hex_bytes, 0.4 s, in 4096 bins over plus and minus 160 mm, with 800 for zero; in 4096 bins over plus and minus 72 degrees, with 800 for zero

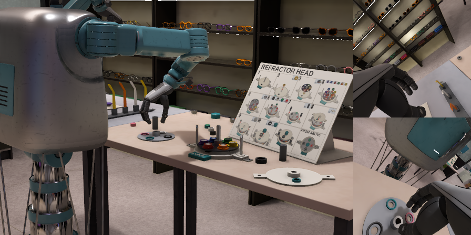R -76 416 1920, -1 100 0, -97 -1 -25, 36, tips 15 22 125, 24 73 125, 7 72 125. L -265 144 2310, 0 100 0, -58 0 -82, 36, tips 15 -21 125, 24 -72 125, 6 -73 125. Base. Camera 1340, 0 21 98, 100 0 0

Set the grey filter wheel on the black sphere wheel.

8067E590880E8037FDA0A8008008008008008008008008008008008008008008009EB800800800800800800800800800800800800
